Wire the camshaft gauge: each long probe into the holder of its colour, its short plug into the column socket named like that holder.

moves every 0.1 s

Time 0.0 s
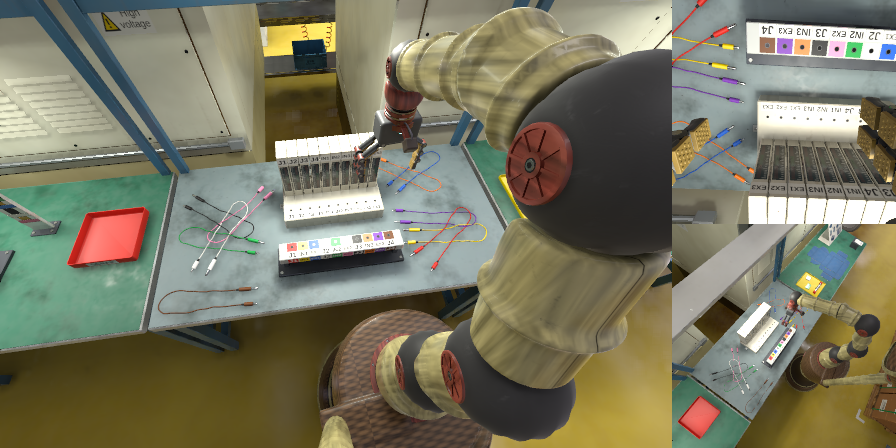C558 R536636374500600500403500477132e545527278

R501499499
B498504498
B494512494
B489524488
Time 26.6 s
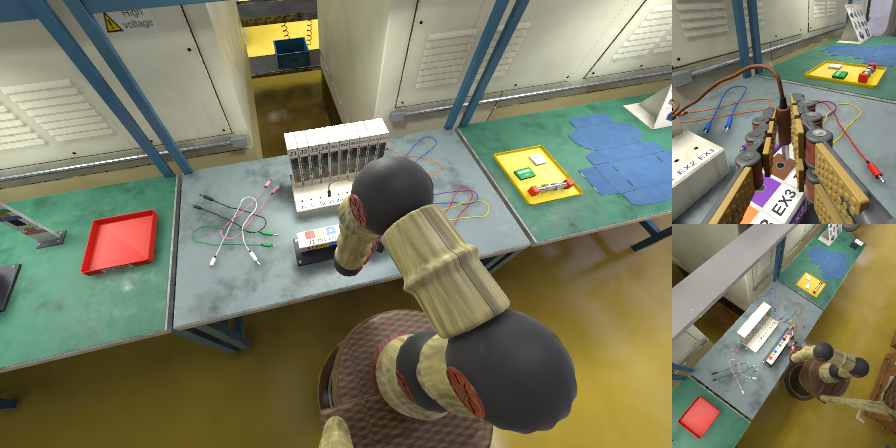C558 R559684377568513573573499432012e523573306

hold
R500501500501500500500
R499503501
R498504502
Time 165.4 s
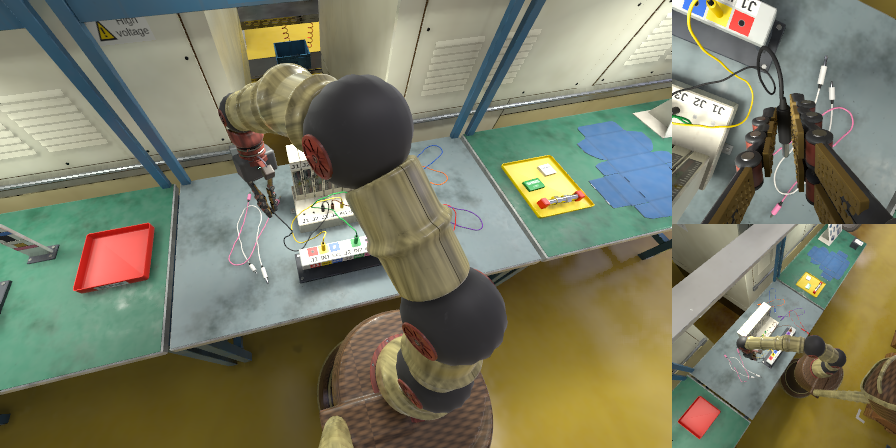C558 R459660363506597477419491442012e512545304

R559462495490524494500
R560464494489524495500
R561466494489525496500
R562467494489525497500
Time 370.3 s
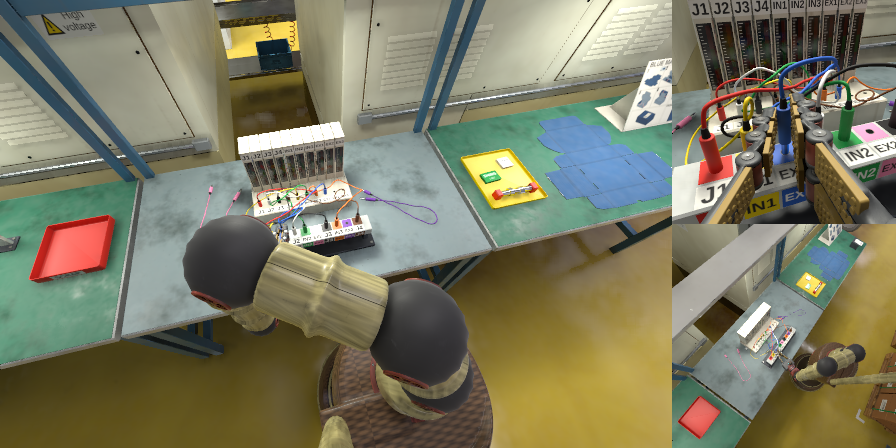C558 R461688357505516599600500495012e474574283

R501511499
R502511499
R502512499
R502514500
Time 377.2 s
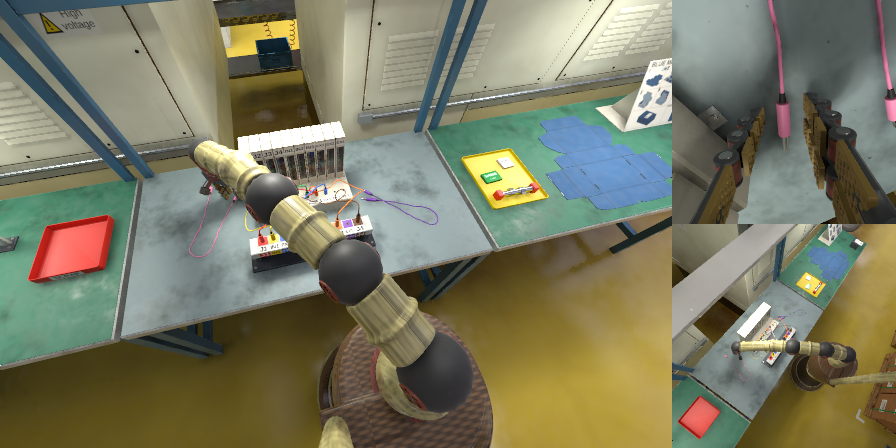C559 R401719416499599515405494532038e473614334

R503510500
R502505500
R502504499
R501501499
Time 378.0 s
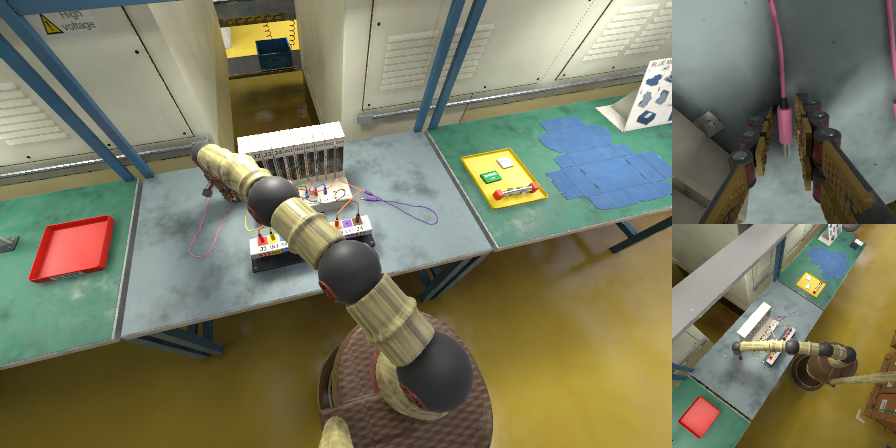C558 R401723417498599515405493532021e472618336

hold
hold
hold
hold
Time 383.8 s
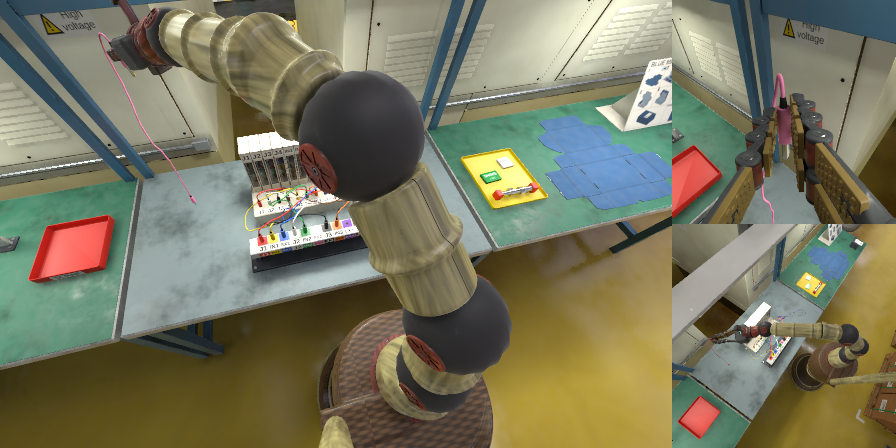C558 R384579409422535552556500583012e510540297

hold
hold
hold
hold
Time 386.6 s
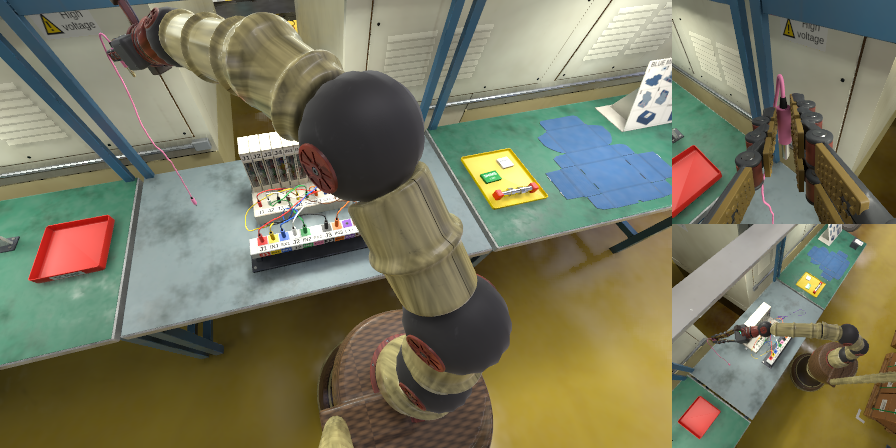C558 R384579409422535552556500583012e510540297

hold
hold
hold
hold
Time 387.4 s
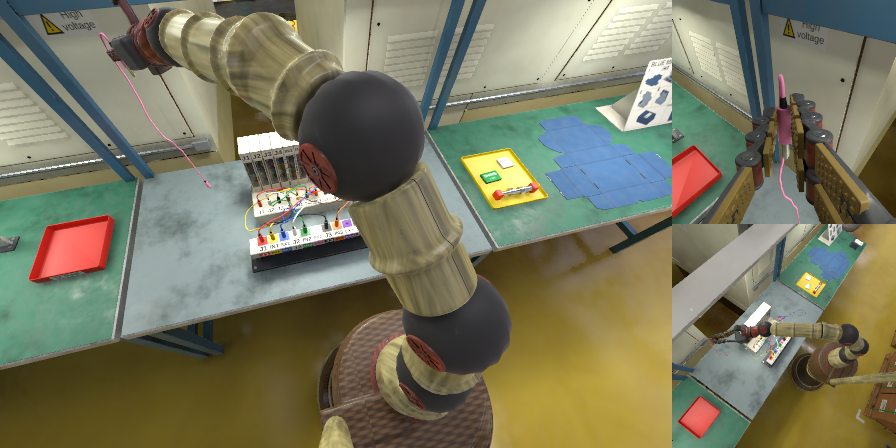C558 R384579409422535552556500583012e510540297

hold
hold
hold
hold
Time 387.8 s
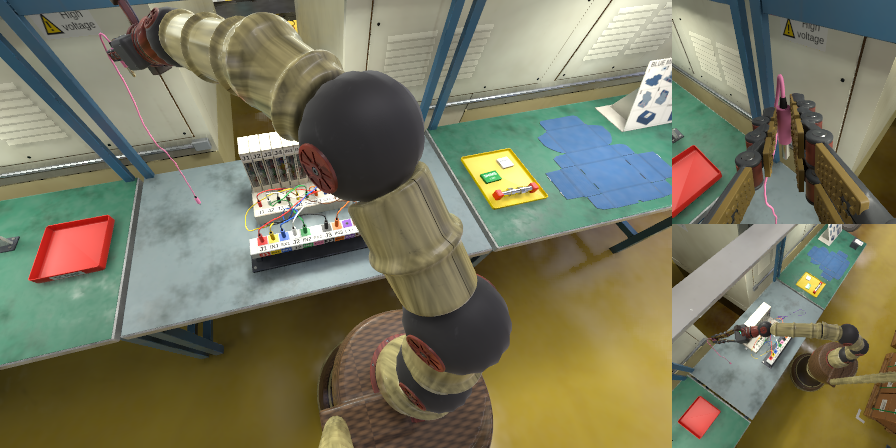C558 R384579409422535552556500583012e510540297

hold
hold
hold
hold
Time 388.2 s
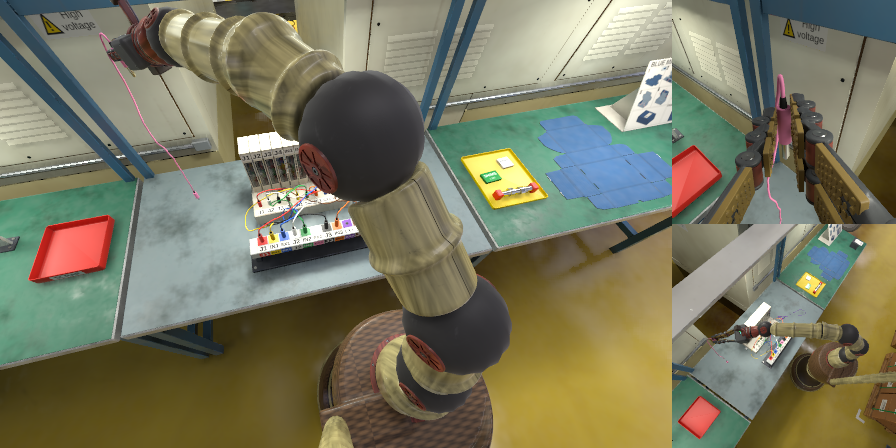C558 R384579409422535552556500583012e510540297

hold
hold
hold
hold
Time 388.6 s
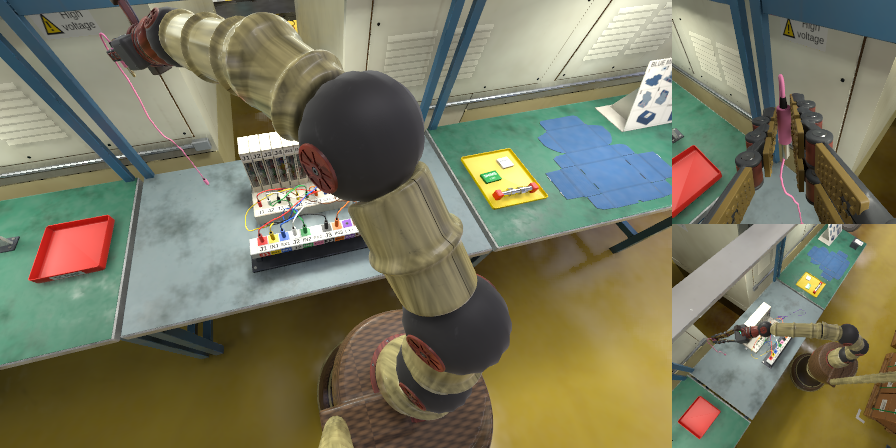C558 R384579409422535552556500583012e510540297

hold
hold
hold
hold
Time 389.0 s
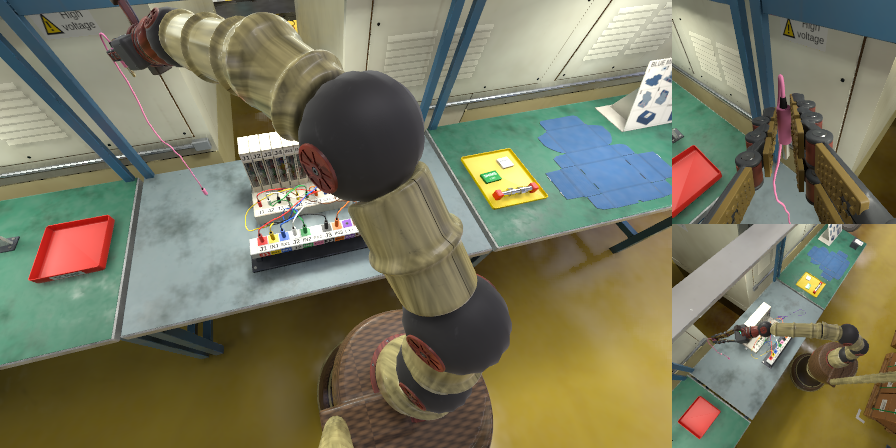C558 R384579409422535552556500583012e510540297

hold
hold
hold
hold
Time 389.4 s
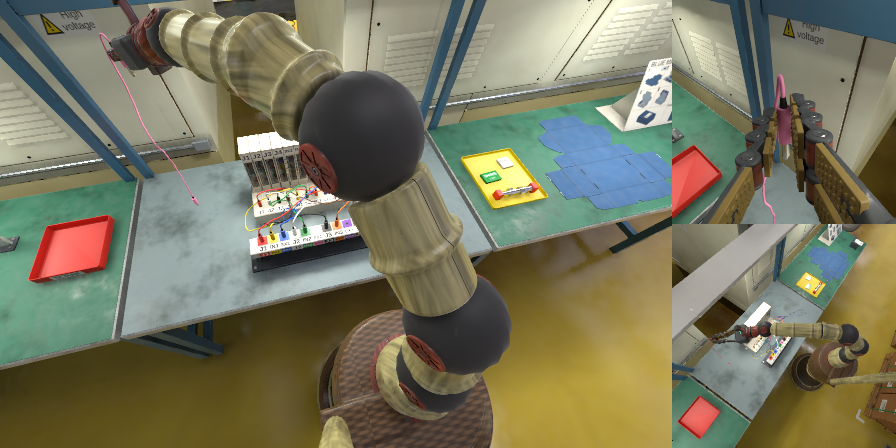C558 R384579409422535552556500583012e510540297

hold
hold
hold
hold
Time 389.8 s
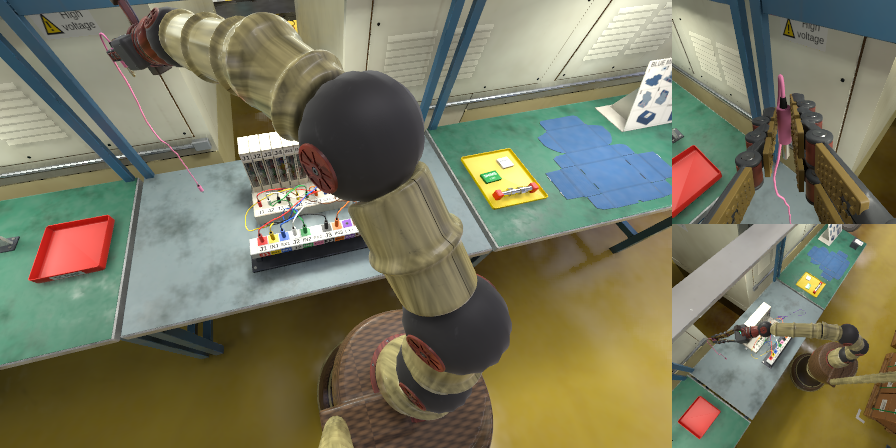C558 R384579409422535552556500583012e510540297

hold
hold
hold
hold
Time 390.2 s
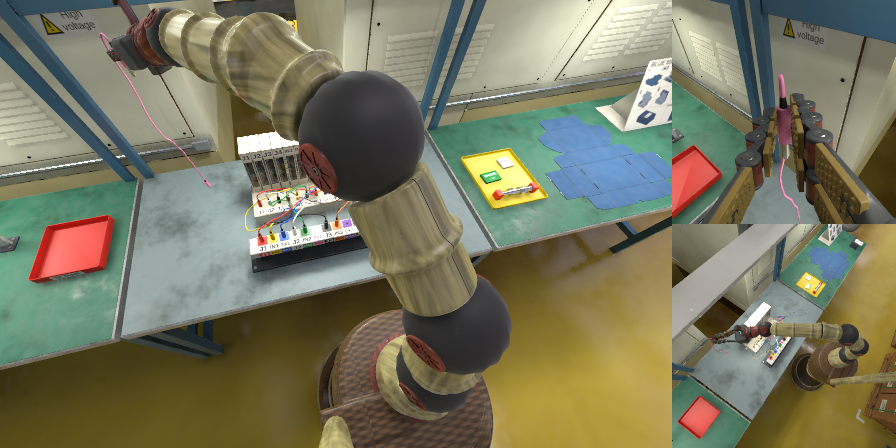C558 R384579409422535552556500583012e510540297

hold
hold
hold
hold
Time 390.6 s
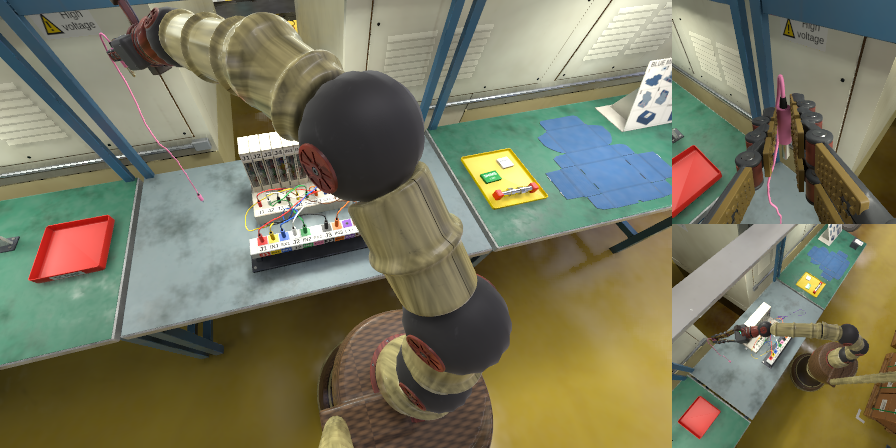C558 R384579409422535552556500583012e510540297

hold
hold
hold
hold
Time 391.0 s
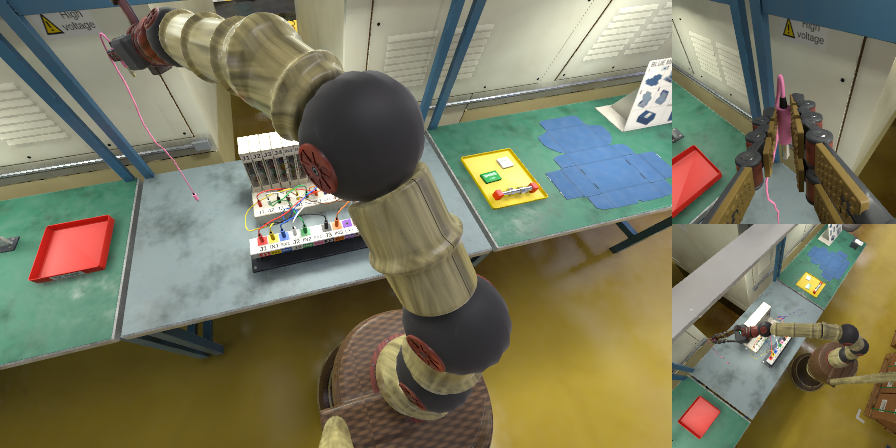C558 R384579409422535552556500583012e510540297

hold
hold
hold
hold
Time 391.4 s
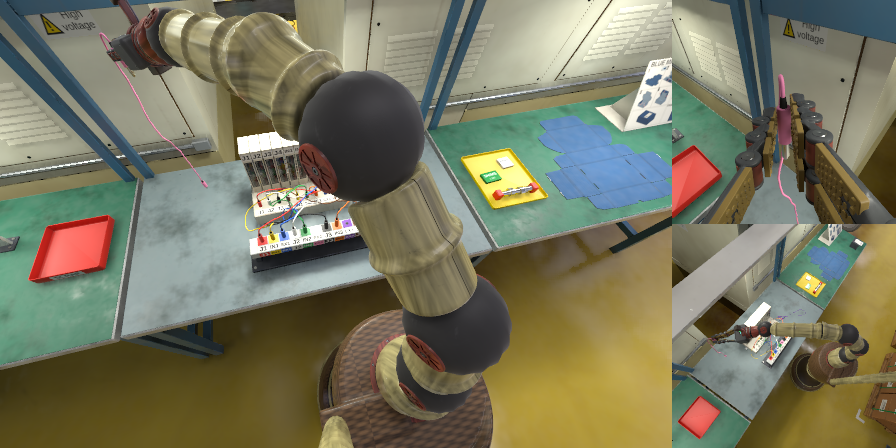C558 R384579409422535552556500583012e510540297

hold
hold
hold
hold
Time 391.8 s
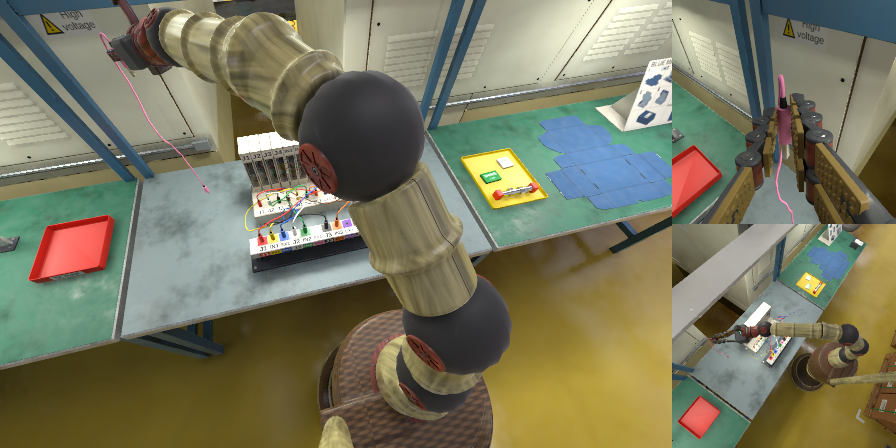C558 R384579409422535552556500583012e510540297

hold
hold
hold
hold
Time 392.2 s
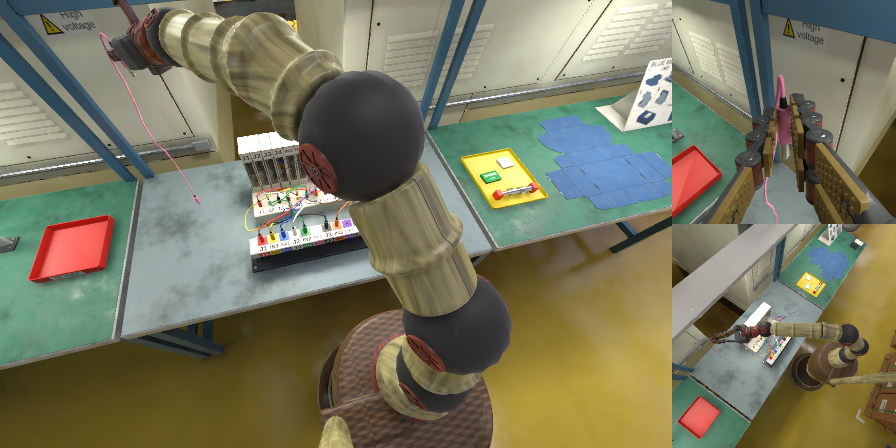C558 R384579409422535552556500583012e510540297

hold
hold
hold
hold
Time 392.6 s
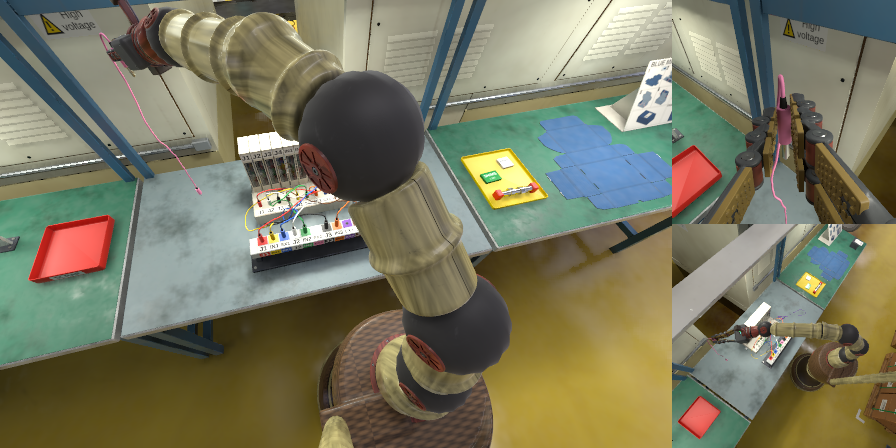C558 R384579409422535552556500583012e510540297

hold
hold
hold
hold
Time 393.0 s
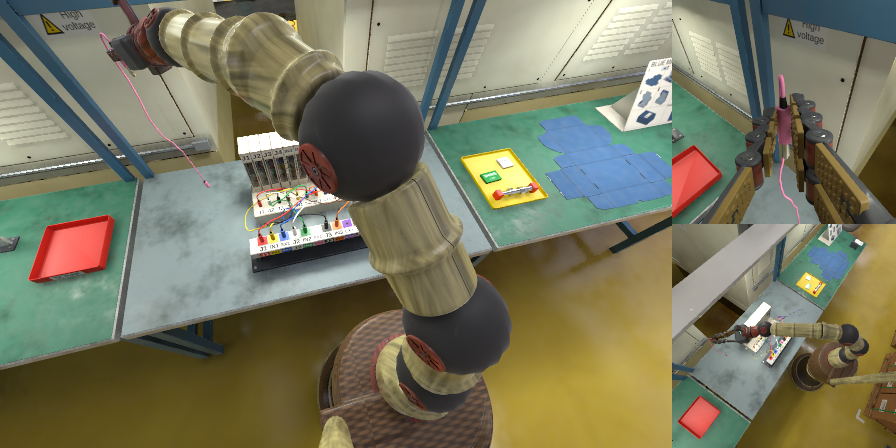C558 R384579409422535552556500583012e510540297

hold
hold
hold
hold
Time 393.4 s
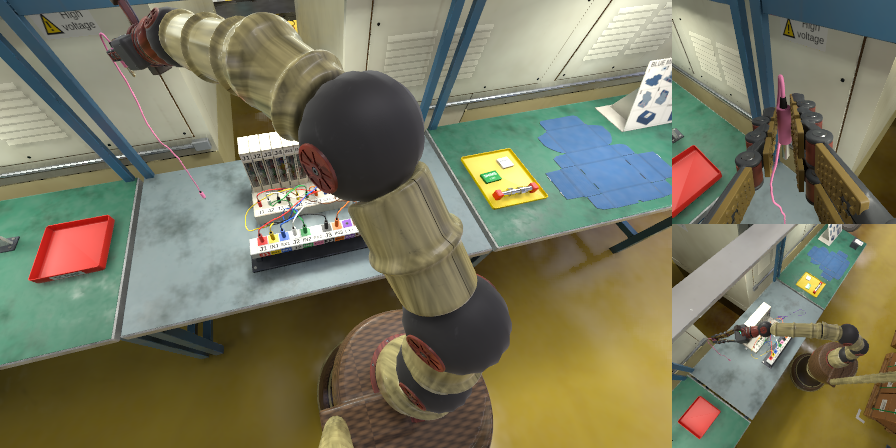C558 R384579409422535552556500583012e510540297

hold
hold
hold
hold
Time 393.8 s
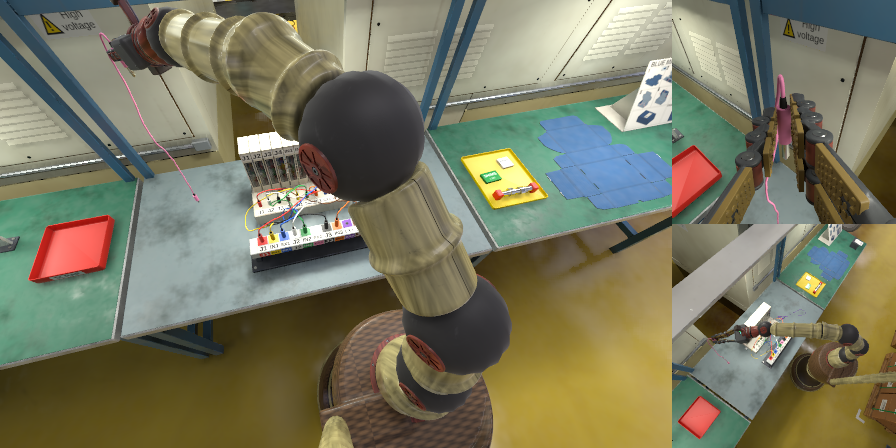C558 R384579409422535552556500583012e510540297

hold
hold
hold
hold
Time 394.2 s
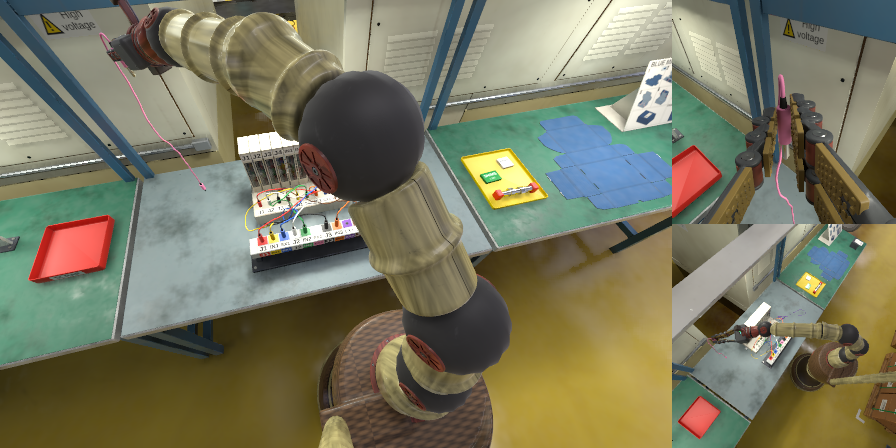C558 R384579409422535552556500583012e510540297

hold
hold
hold
hold
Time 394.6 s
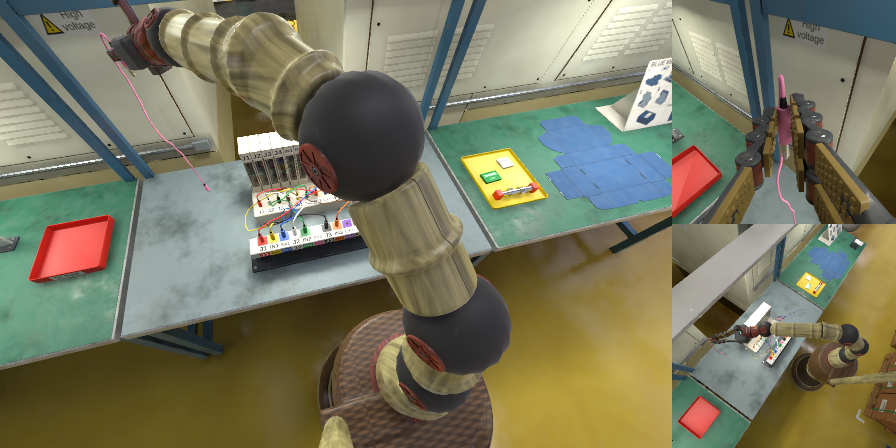C558 R384579409422535552556500583012e510540297

hold
hold
hold
hold
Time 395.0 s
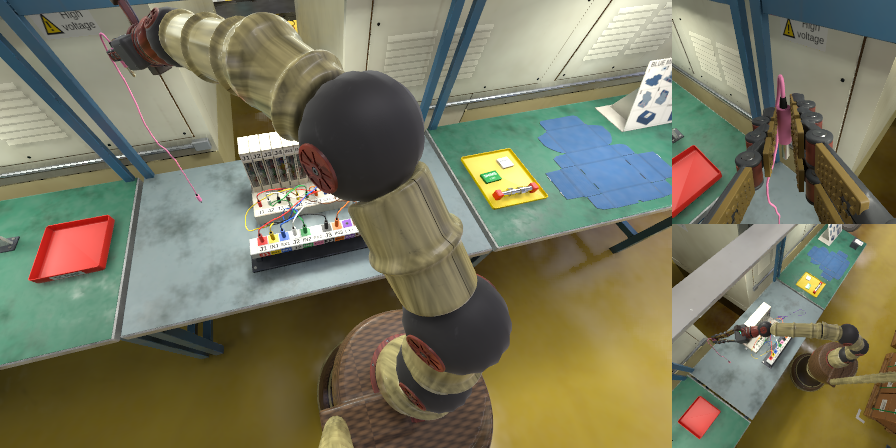C558 R384579409422535552556500583012e510540297

hold
hold
hold
hold
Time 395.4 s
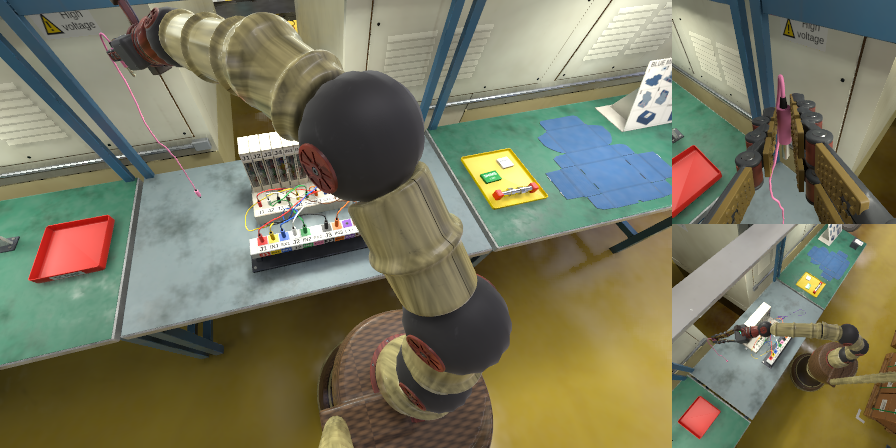C558 R384579409422535552556500583012e510540297

hold
hold
hold
hold
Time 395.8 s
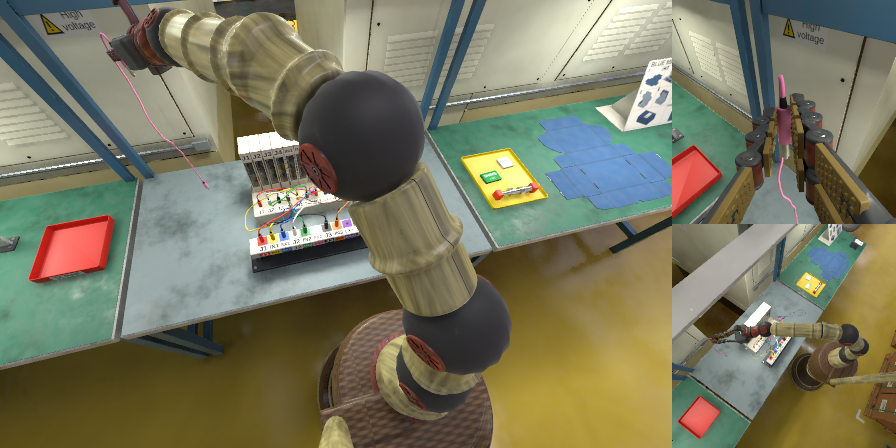C558 R384579409422535552556500583012e510540297

hold
hold
hold
hold
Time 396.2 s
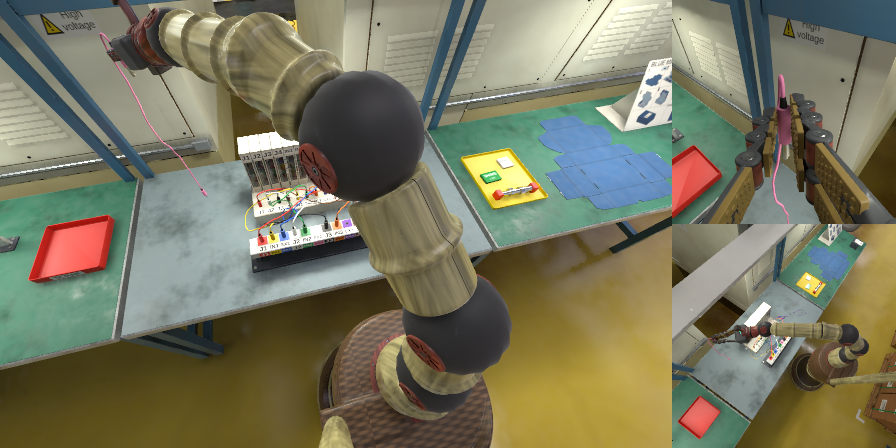C558 R384579409422535552556500583012e510540297

hold
hold
hold
hold
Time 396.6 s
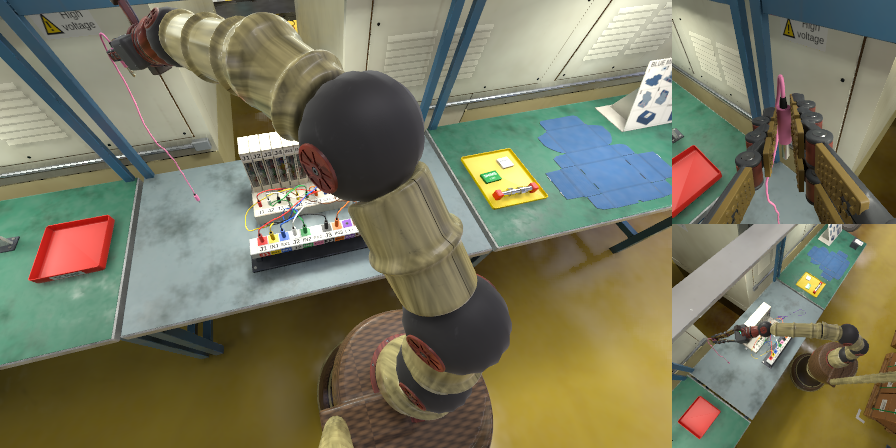C558 R384579409422535552556500583012e510540297

hold
hold
hold
hold
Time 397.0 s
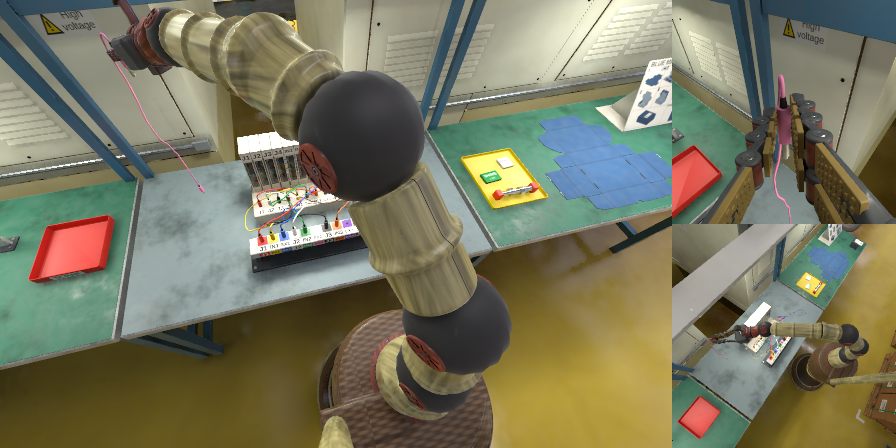C558 R384579409422535552556500583012e510540297

hold
hold
hold
hold
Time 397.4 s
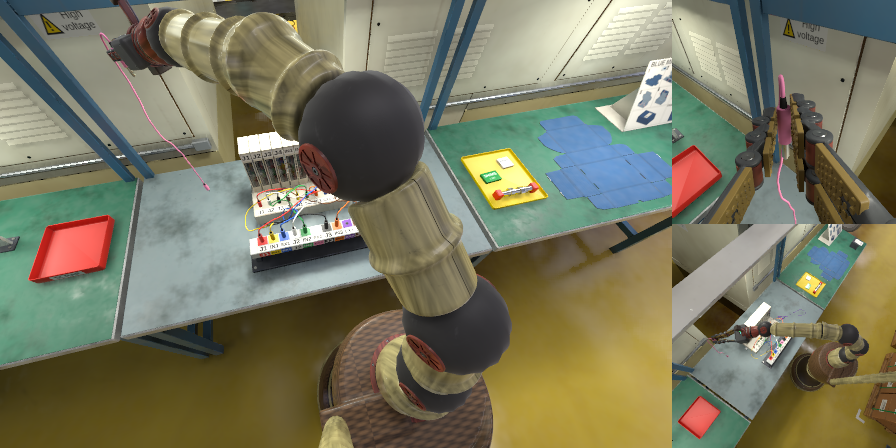C558 R384579409422535552556500583012e510540297

hold
hold
hold
hold
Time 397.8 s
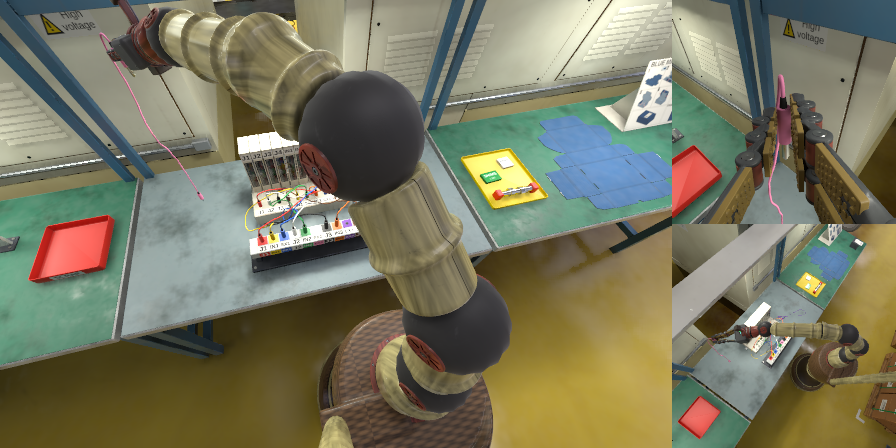C558 R384579409422535552556500583012e510540297

hold
hold
hold
hold
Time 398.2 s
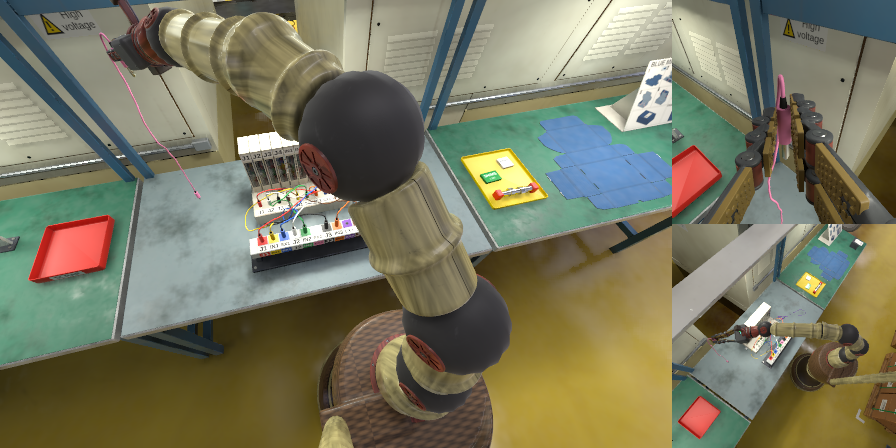C558 R384579409422535552556500583012e510540297

hold
hold
hold
hold
